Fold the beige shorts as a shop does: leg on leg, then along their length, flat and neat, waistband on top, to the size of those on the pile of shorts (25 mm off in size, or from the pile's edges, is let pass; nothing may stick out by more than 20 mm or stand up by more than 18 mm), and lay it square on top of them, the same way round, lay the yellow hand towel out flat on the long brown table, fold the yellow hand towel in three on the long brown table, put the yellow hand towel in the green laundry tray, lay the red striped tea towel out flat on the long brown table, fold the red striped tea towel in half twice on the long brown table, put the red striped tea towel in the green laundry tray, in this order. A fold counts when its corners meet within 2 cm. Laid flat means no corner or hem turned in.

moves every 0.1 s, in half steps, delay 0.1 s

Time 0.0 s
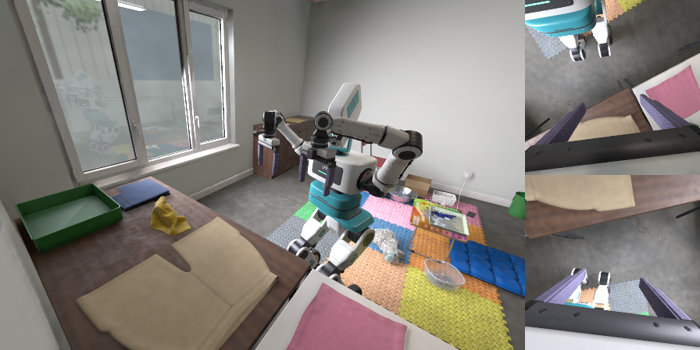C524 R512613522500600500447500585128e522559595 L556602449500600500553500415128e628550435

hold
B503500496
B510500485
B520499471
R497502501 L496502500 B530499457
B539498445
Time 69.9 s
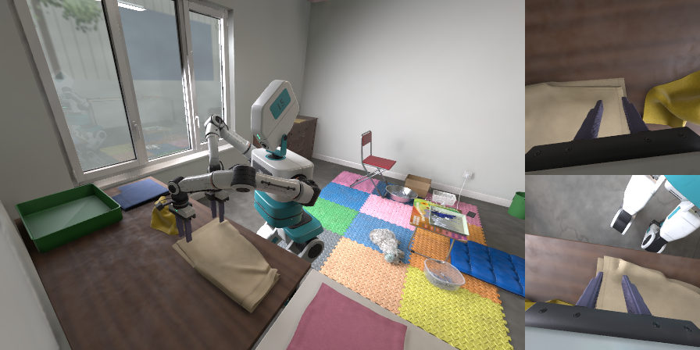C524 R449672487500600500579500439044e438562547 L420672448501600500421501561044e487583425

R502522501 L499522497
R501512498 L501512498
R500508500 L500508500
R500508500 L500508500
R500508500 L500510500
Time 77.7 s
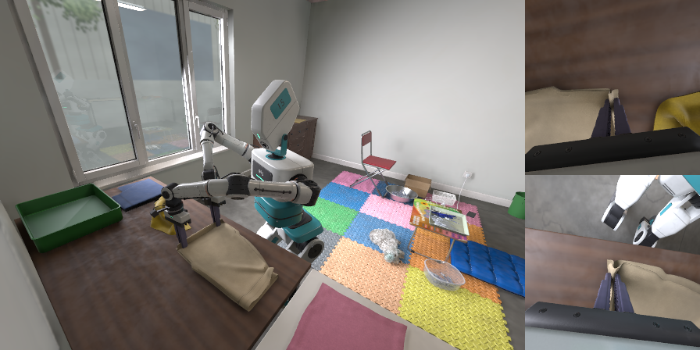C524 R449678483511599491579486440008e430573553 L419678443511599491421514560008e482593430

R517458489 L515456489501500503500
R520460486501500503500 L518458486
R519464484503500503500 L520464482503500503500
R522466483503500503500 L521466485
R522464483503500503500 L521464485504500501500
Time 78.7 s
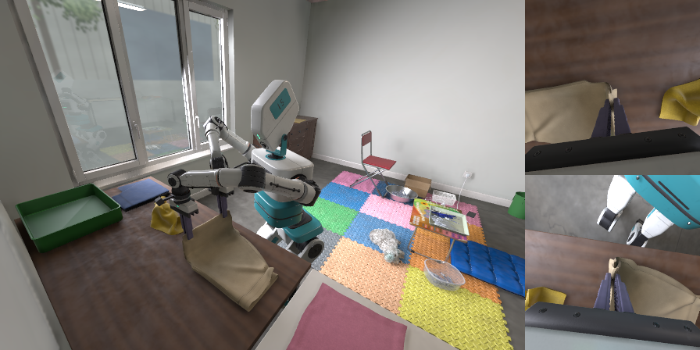C524 R460658475506600495579492439008e438563547 L430658435506600495421508561007e495578416

R535470475503500503500 L534470474505500504500
R534472474505500504500 L534470472503500503500
R534472474505500504500e535480466 L534470472503500503500
R534470474502500505500 L534470474503500503500e544480474
R534470474502500505500 L534470474503500503500e545482477
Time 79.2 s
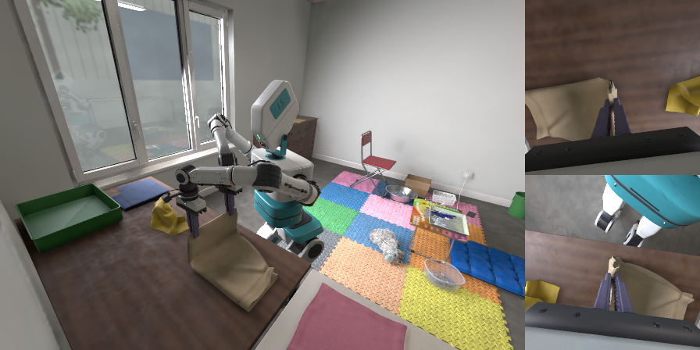C524 R469649468502600498579497439008e445558538 L439649428502600498421503561007e507572406

R531474475 L531472475503500503500e541488477
R518484486502500501500 L519484484
hold
hold
hold
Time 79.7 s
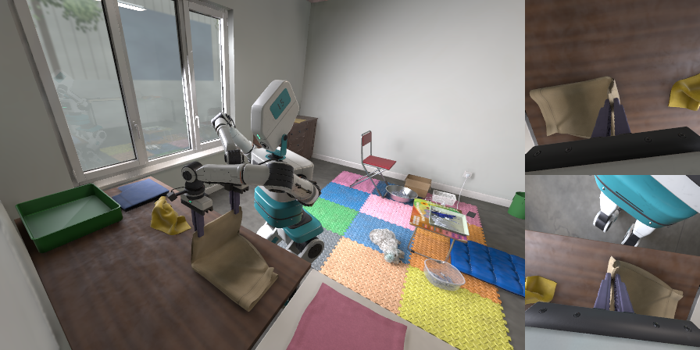C524 R474645464501600500579499439008e451555532 L444645424500600500421500561007e516569402

L500500500
hold
hold
hold
R512508492 L510506491
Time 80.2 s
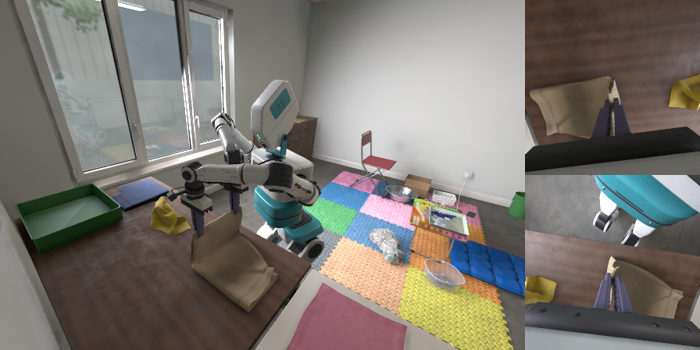C524 R474645464501600500579499439008e451555533 L444645424500600500421500561007e516569402

R522514483 L522514483
R528516479 L528516479
R527516480 L527516480
R524516482 L525516480
R524516482 L522516481
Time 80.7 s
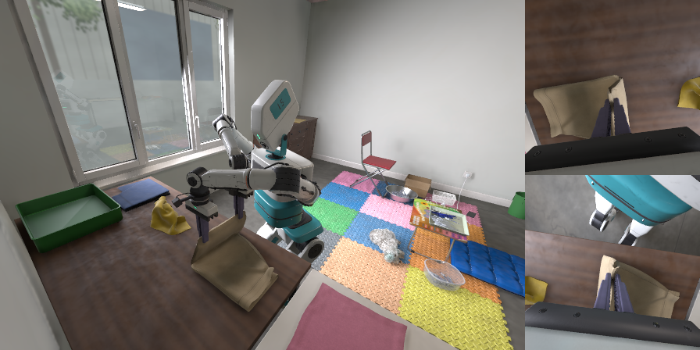C524 R480649460500600500579500439008e454557527 L450648419500600500421500561007e521570398

R515510489 L514510491
R505502498499500502500 L505502498
R500500500
hold
R500500500
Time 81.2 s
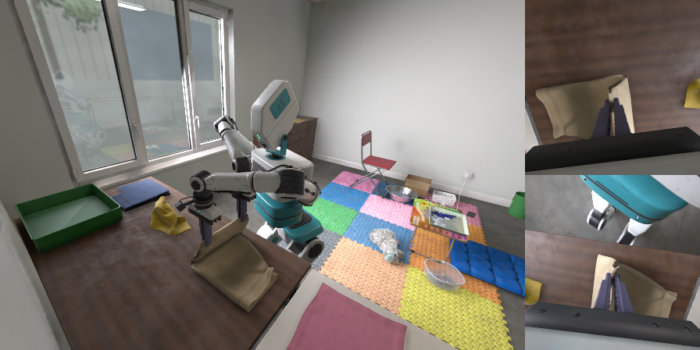C524 R483650458500600500579500439008e456557523 L453650417500600500421500561007e524571396

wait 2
L498500499
B500500502
R499500502500502500500 L497500501 B500500504
R499500502 L497500503 B500500505
R497500503 L496500505500502500500 B500500506
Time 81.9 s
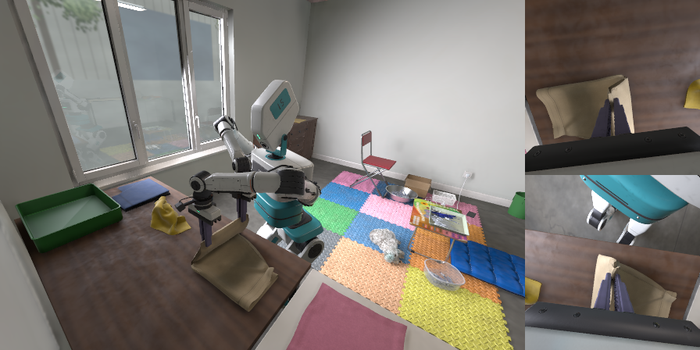C524 R483650457500600499579500439008e456557523 L453650417500600500421500561007e524571396

R496500505502502501500 L493500506 B500500508
R495500507 L491500507500502500500 B500500509
R493500506500504500500 L490500509500502500500 B500500511
R492500505500504500500 L487498510500504500500 B500500512
R491500507500504500500 L486498509502504501500 B500500514
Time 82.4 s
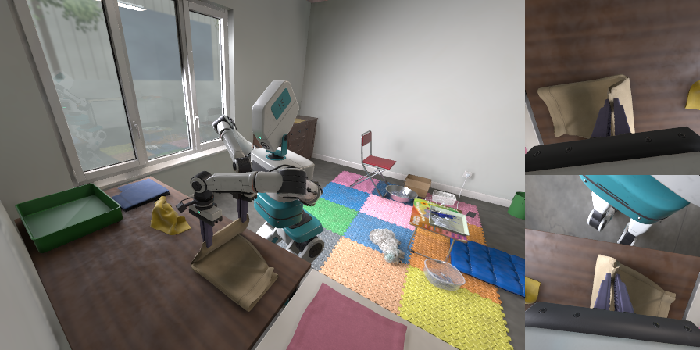C524 R484650457500600500580500440008e455557521 L454650416500600500420501560007e526571397

R490500509500504500500 L484500513502504501500 B500500515
R490500509500506500500 L482500514500506500500 B500500516
R489500511502506501500 L481500516500506500500 B500500517
R489500513502506501500 L478500517499506502500 B500500519
R487500512500506500500 L478500519499506502500 B500500520
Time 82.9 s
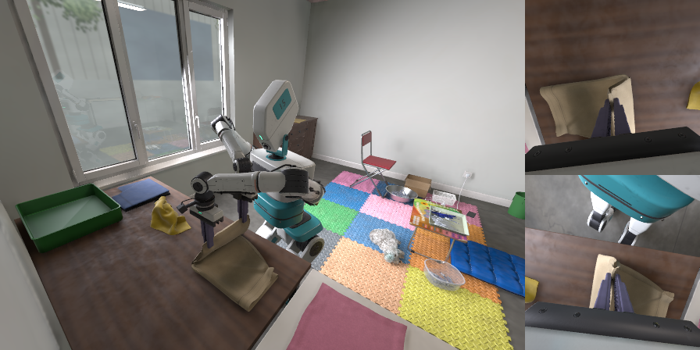C524 R484650456500600500581500441008e453556519 L455650415501600500419501559007e527571398

R486500514500506500500 L475500520500506500500 B500500521
R483500515500508500500 L472500521500508500500 B500500521
R483500515500508500500 L472500523500508500500 B500500522
R483500515502508501500 L472500523500508500500e471498519 B500500522
R483498515502508501500 L472500523499508502500 B500500523
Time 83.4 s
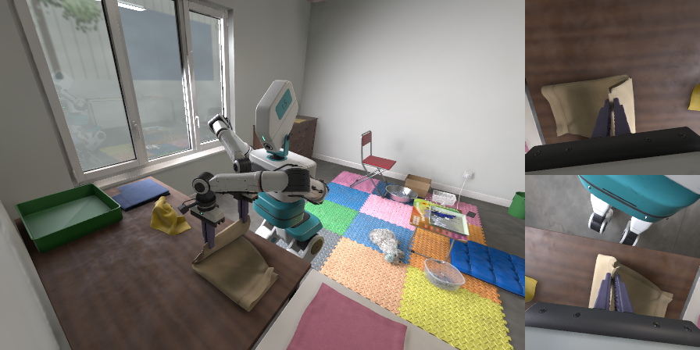C524 R485650456500600500581499442008e450555517 L456650414501600500419501558007e529572401

R483500517500508500500 L469498525501508503500 B500500524
R483500517500510500500 L469498525502508501500 B500500524
R481500516502510501500 L469500525500510500500 B500500524
R481500516502508501500 L468502526500510500500 B500500524
R483500517499508502500 L466500526499508502500 B500500524
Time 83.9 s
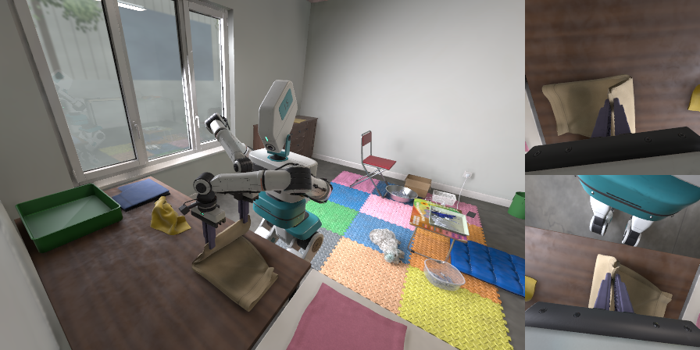C524 R485650455500600500582500442008e447554514 L457650414500600500418500558007e531573405

R482500519499510502500 L466500526499510502500 B500500524
R480498518500510500500 L468500526500510500500 B500500523
R481500516502510501500 L468500526500508500500 B500500523
R481500516502510501500 L466498526500508500500 B500500523
R483500517500508500500 L469498525500510500500 B500500522
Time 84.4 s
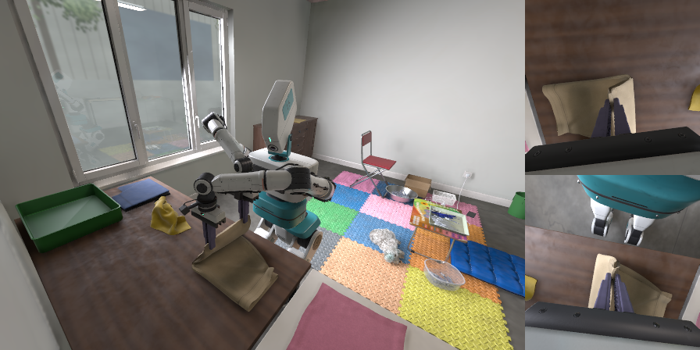C524 R485650455500600500582500442008e445552511 L457650414500600500418500557007e532575410

R483500517500508500500 L469500525499510502500 B500500521
R483500517502508501500 L469500525499508502500 B500500521
R483500515502508501500 L472500523500508500500 B500500520
R483500515500508500500e497492520 L472500521500508500500 B500500519
R483500515500508500500 L472500521500508500500 B500500518
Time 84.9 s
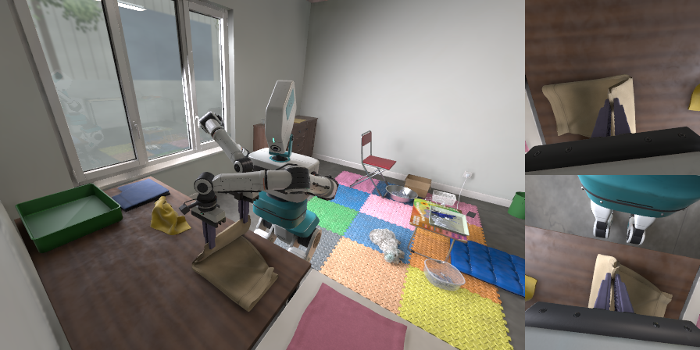C524 R485650455500600500582500442008e442551508 L457650414500600500418500558007e532577415

R486498514500508500500 L475500520500506500500 B500500517
R487500512502506501500 L476500518499506502500 B500500515
R487500512500506500500 L476500518499506502500 B500500514
R487500512500506500500 L476500517500506500500 B500500513
R487500510500506500500 L481500516500506500500 B500500511
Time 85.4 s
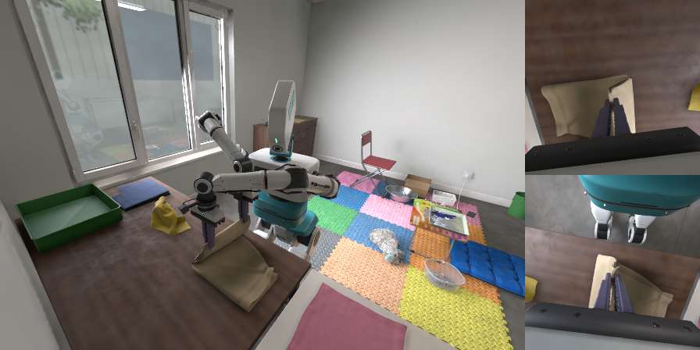C524 R485650456500600500581500442008e440550507 L456650414500600500419500558007e531580420

R490500509502506501500 L484500513500506500500 B500500509
R493500508501504503500 L485500511 B500500508
R493500508499504502500 L485500511500504500500 B500500507
R493500506 L488500508 B500500506
R494500504500502500500 L491500507499502502500
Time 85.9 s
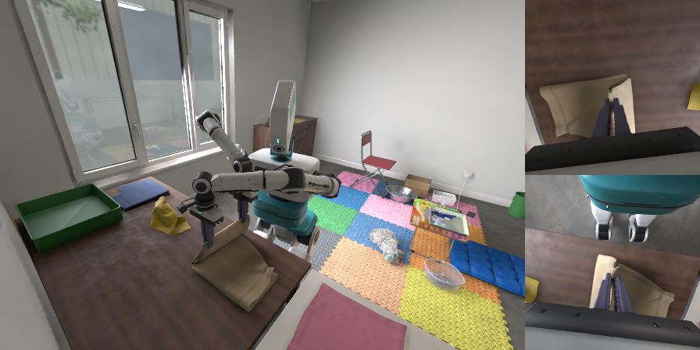C524 R484650456500600500580500441008e439550507 L455650415501600500419501559007e529581423

R496500505 L492500505 B500500502
R496500505500502500500 L493498506500502500500
L496498505
R499500502 L495500502
R499500502 L497500501
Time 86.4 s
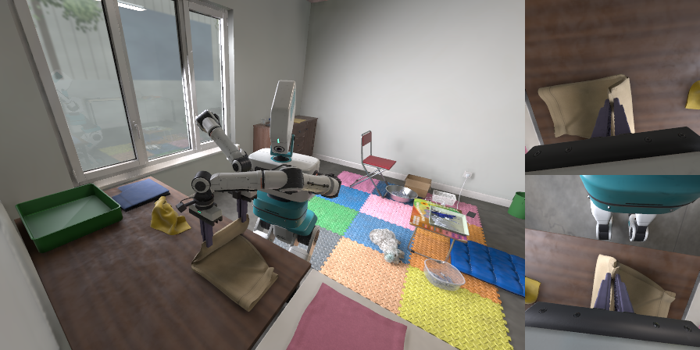C524 R483650457500600499580500440008e439550508 L454650416500600499420501560007e528582424

hold
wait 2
L500500500
R506506496 L506506496
R515518489 L515518489
R524526482 L522528483
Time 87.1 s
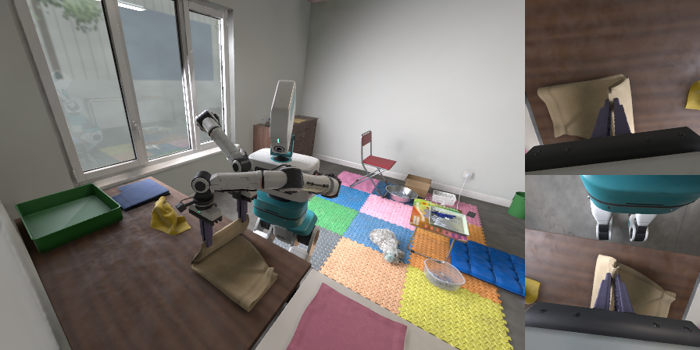C524 R484651457500600499580500440008e439550507 L454651416500600499420501560007e529582424

R527530480500502500500 L525530480
R527530480 L525530480502502501500
R527528480 L525530480
R527528480 L525530480
R526530482 L524530482
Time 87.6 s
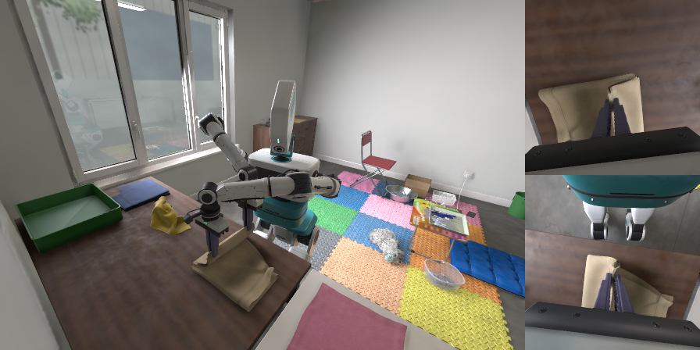C524 R491659452500600500580500439008e446551497 L461659411500600500421500561007e535583417

R526528482 L524528482
R524524482 L524524482
R524522482 L524522482
R524522482 L524522482
R519518484 L519518484
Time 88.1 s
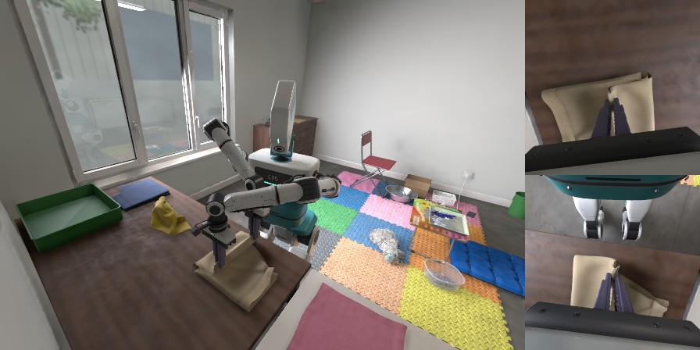C524 R498667446500600500579500439008e454555486 L468667406500600500421500561007e542585411

R509510493 L510508491
hold
hold
R500498500
hold
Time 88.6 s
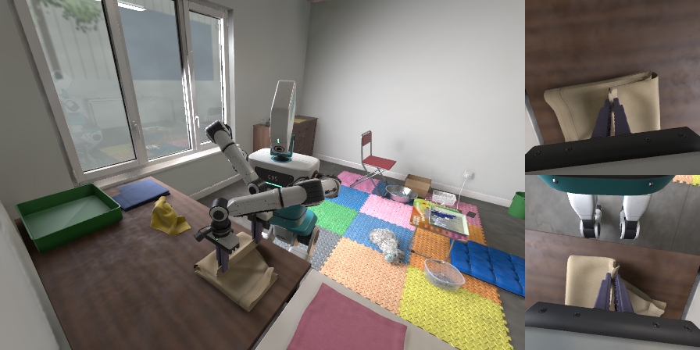C524 R500669444500600499579500439008e455556484 L470668404500600500421500561007e543586410

hold
R506502496 L504502495
R512504492 L513504490
R514506491 L516506487
R514506491 L515504489
R515504489 L515504489
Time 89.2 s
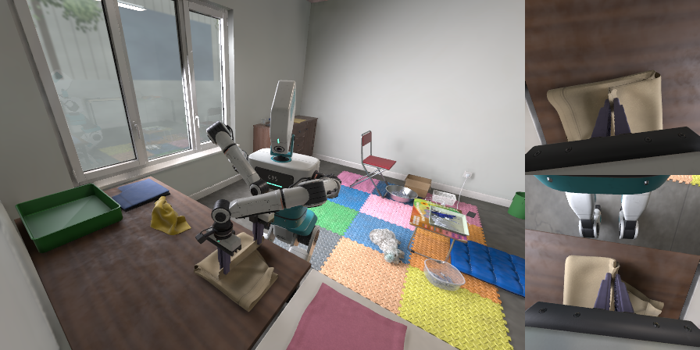C524 R502669443500600500579500439008e457557483 L472669402500600500421500561007e545586409

R515504489500500500510 L515506489500500500505
R512506492 L510506491
R506506496500500500512 L504506495500500500512
R503504499 L503504497
R503504499500500500510 L503504497500500500510
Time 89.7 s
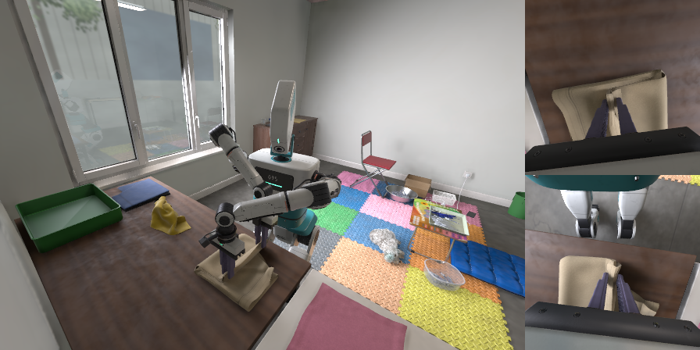C524 R505671440500600500579500439020e459559480 L475671400500600500421500561019e548586407

R503506497 L503506499
R503506497500500500505 L503506499500500500505
R507508494 L508508495
R510510491500500500505 L512508492500500500505
R513512490 L513510490
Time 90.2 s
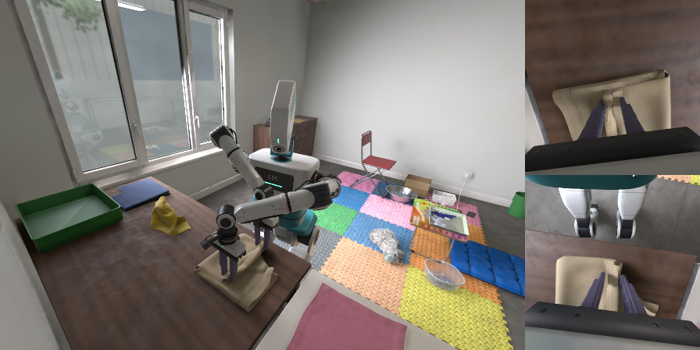C524 R506672440500600500579500439035e461560479 L476672399500600500421500561034e549587407

R513510490 L513508490
R509506493 L508506495
hold
hold
hold
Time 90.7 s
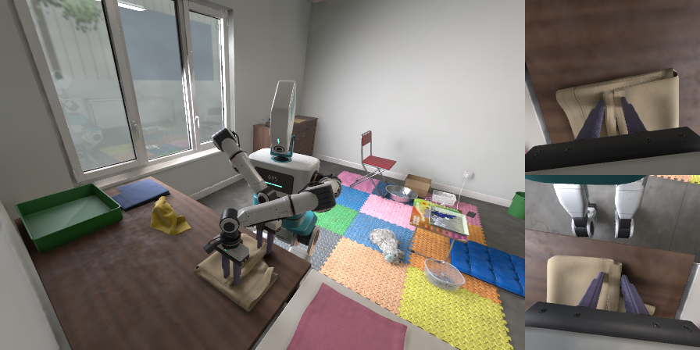C524 R509674438500600500579500439040e463562476 L479674397500600500421500561039e551587405

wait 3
R496494500495500492510 L500494504494500493510
R492488499489500485520 L501488509489500485520
R487486499486502482500 L499486513486500482500
R490486498486500482530 L500488511486500482530
R493486497486500482500 L500488511486500482500
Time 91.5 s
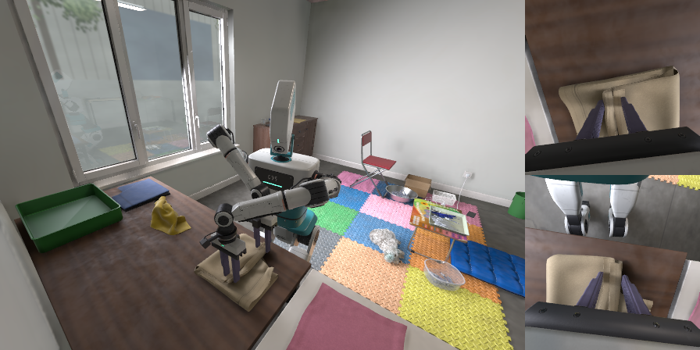C524 R507672437509599493579489439055e456559481 L479672399509599493421511561050e545585409

R490488498488500482500 L500490511488500482500
R490498498494500489500 L501498509492500488500
R494508498 L502508505
R496514499 L503514503
R497514497 L503514503
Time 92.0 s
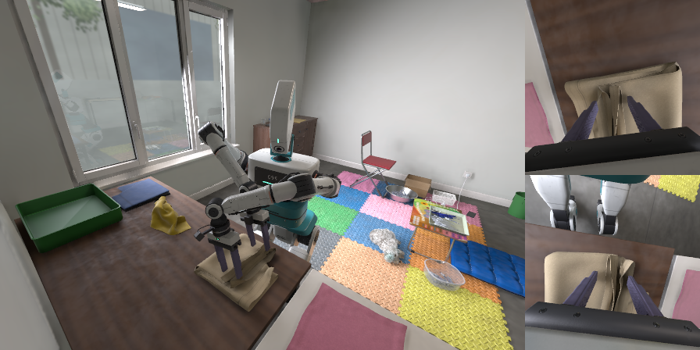C524 R505671437521597484576474441070e447559486 L479671401521597484423526559069e537584415

R505508491 L510508497
R517504485 L518502488
R524502483 L522500483
R524502483 L522500483e520488493
R522502483 L522500483
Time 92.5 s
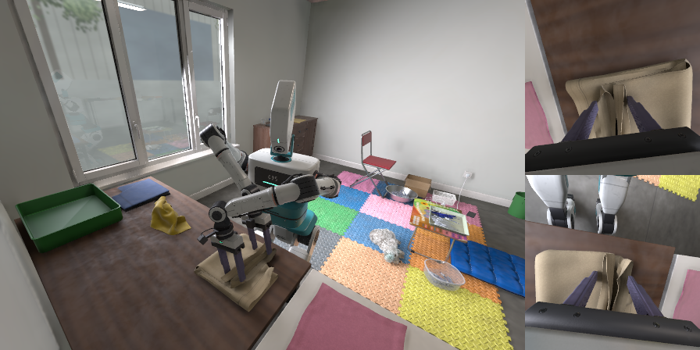C524 R508673434521597485577474441070e449561483 L482673399521597484423526559069e540584413

R522502483 L524500483
R522500483 L524500482
R524500483 L522500481
R524502483 L519500484
R522502483 L520500486
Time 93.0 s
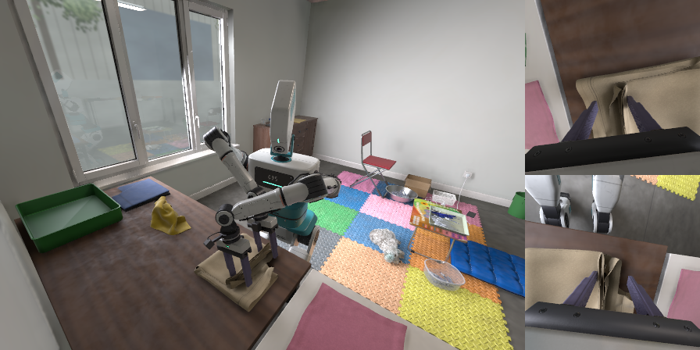C524 R514673430521597485577474441070e454563478 L489673395520597484423526559069e545582410

R521502485 L521500485
R522502483 L519500484
R522502483 L519500484
R521500485 L521500485
R521500485 L521500485
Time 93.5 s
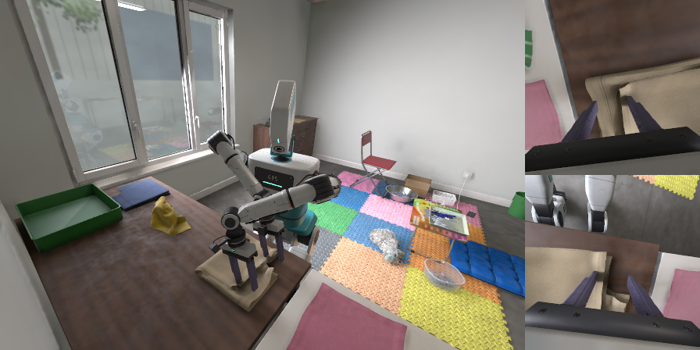C524 R520674425521597485576474441070e459565474 L494673390520597485423526559069e550581408

R522502483 L521500485
R522502483 L518500486
R521500485 L518500486
R513502490 L512500492
hold
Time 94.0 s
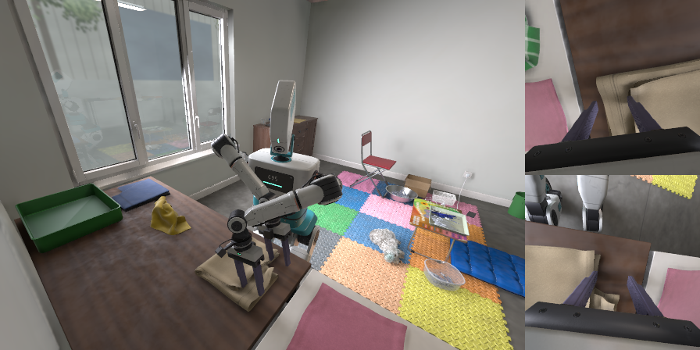C524 R526674420521597485577474441070e464568471 L499673386520597484423526559069e555581406

R498500499
hold
hold
hold
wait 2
Re491508496
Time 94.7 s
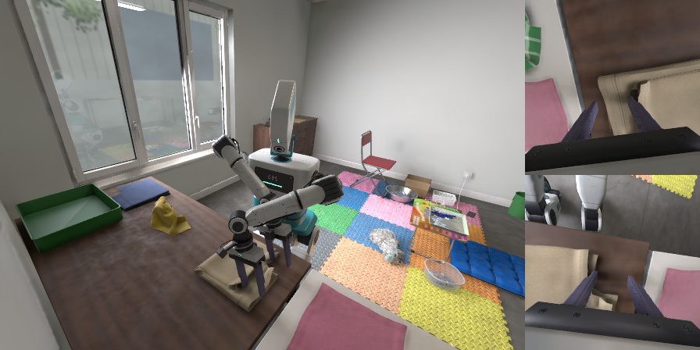C524 R526674420521597484576474441070e464568471 L500673386521597484423526559069e556581406

Re473524492
Re460540487
Re457550483
Re457554483
Re461558485
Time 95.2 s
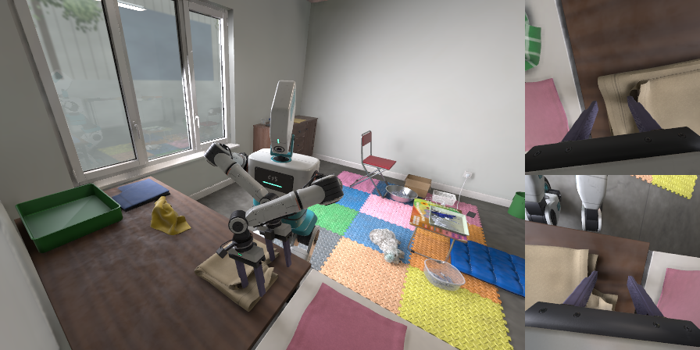C524 R526674420521597485577474441070e456576468 L500673386520597484423526559069e556581406

Re466562487
Re470566488
R498490495492500505500e488534493 L501492498
R497478486482500514500 L504482495
R498472484476500518500 L507478494
